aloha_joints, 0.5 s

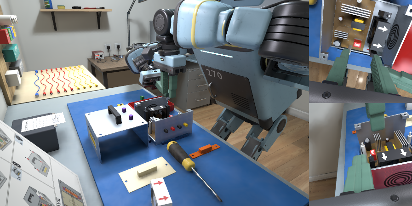R joints 104 48 -82 126 -75 26 -29, 405 9 106, 1 94 -35, 100 0 1, 0. L joints 138 27 -91 108 -73 92 -98, 442 78 140, 0 0 -100, 1 -100 0, 36. Torso joints 356. Base. Camera 768 583 365, -44 -80 -40, -88 48 -1
[2.407, 0.472, -1.584, 1.890, -1.274, 1.609, -1.712, 0.32, 1.809, 0.836, -1.430, 2.205, -1.310, 0.460, -0.511, 0.00, 0.356, 0.000, 0.000, 0.000]

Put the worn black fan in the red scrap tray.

[2.362, 0.376, -1.601, 1.841, -1.323, 1.569, -1.675, 0.32, 1.811, 0.833, -1.443, 2.200, -1.318, 0.475, -0.504, 0.00, 0.356, 0.000, 0.000, 0.000]
